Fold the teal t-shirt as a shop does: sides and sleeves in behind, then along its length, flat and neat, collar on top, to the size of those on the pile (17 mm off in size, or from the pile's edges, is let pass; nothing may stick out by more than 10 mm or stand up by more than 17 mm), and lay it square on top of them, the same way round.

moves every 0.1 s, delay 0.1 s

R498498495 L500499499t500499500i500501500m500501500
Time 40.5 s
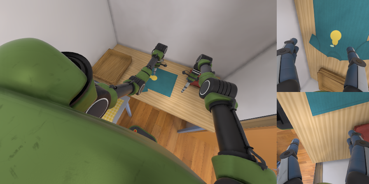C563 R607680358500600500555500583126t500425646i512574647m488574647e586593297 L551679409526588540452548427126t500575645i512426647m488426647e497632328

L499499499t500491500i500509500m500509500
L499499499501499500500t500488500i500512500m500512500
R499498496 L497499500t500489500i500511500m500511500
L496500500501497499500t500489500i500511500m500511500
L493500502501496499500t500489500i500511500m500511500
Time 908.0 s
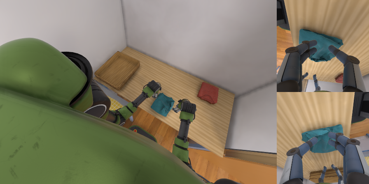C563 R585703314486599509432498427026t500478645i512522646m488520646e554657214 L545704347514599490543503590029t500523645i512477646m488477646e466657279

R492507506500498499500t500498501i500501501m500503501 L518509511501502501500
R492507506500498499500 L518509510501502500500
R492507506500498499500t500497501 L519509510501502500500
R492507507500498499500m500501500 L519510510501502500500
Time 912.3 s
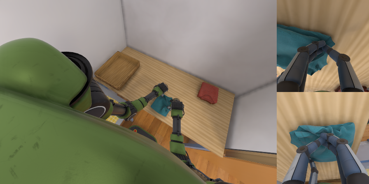C563 R578721322491599506437499422000t500499644i512501647m488502646e555657220 L564725357509599494548501588000t500505646i512499646m488494648e484653292

R504493504 L497491498
Ri500482490 L498493499t500477486
R501497501t500521488
hold
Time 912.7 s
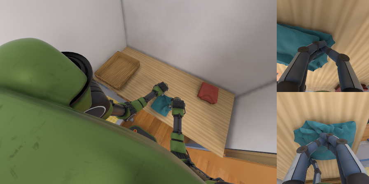C563 R579718323491599506437499422000t500499644i512500647m488501646e555657222 L564722356509599494548501588000t500503645i512500646m488494648e483653291

hold
hold
Rt500520487
hold
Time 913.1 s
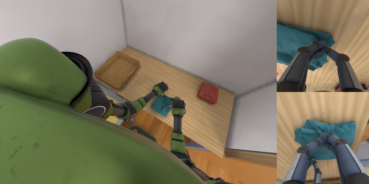C563 R579718323491599506437499422000t500499644i512500647m488501646e555657222 L564721356509599494548501588000t500502645i512500646m488494648e483653291

hold
L500499500
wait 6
R500500501
R502500503 L499499500
R503500505 L498499500
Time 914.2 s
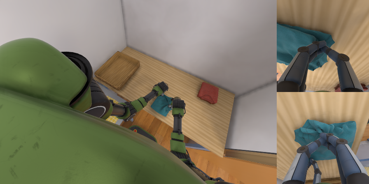C563 R579718324491599506437499422000t500500644i512500647m488501646e555657222 L564721357509599494548501588000t500502645i512500646m488495647e483653292

R505499507 L497498501
R505500508 L496498501
R506500509500500499500 L496498501
R506500510 L496498501500500501500
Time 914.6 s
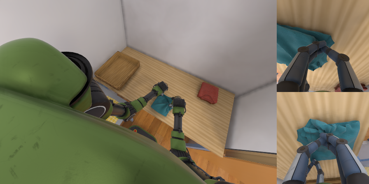C563 R581718326491599506437499422000t500500644i512500647m488501646e556657225 L563721357509599494548501588000t500502645i512500646m488495647e482653291

R507499510 L496498501
R507500510
R507501510 L497499501
R507502510 L496500501
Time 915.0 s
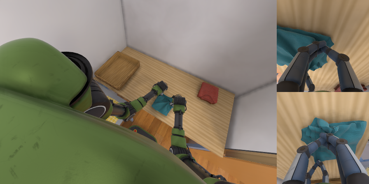C563 R583718330492599506437499422000t500500644i512500647m488501646e557656229 L562721358508599494548501588000t500502645i512500646m488495647e482653291

R507502509 L496501501
R507502509 L496501501
R507503509 L497501501
R506503509 L496501501
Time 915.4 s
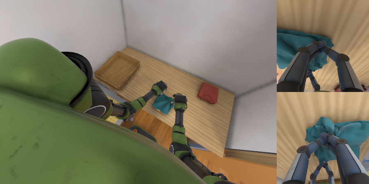C563 R586719333492599506437499422000t500500644i512500647m488501646e558655233 L561721358508599494548501588000t500502645i512500646m488495647e481654291

R506502508 L497500501
R505502506 L497500501
R503502504
R502500502 L498500500
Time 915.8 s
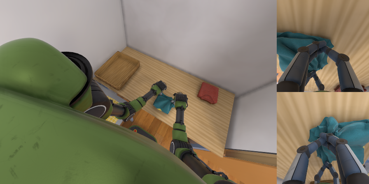C563 R588721336492599506437499422000t500500644i512500647m488501646e560654236 L560721359508599494548501588000t500502645i512500646m488495647e481654291

hold
hold
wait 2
R499501500 L500501499
R499503500 L500502499501500500500
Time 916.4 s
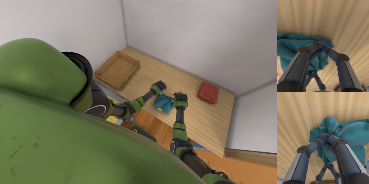C563 R589721337492599506437499422000t500500644i512500647m488501646e560654237 L559722359508599494548501588000t500502645i512500646m488495647e481654291

R499506499501499499500 L500505498501501499500
R499509499 L500507498
R499510498 L500509497501500499500
R499510499501500499500 L500509497502500499500
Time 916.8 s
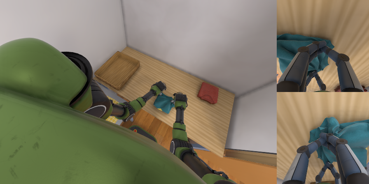C563 R589723337492599506438500422000t500500644i512500647m488501646e560654237 L560723359509599495549500587000t500502645i512500646m488495647e481654291

R499511499 L500510497502500499500
R498511499502500499500 L500510497
R498509499 L500508498501500499500
R499507498 L500505498
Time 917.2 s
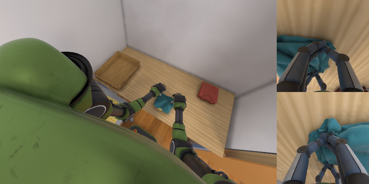C563 R588727337493599508438502422000t500500644i512500647m488501646e560654237 L560727358510599496549498587000t500502645i512500646m488495647e481654291

L500504499
R500504500 L500503500
R501504502500500500500 L502503502501500500500
R503504504501500500500 L503503504501500499500
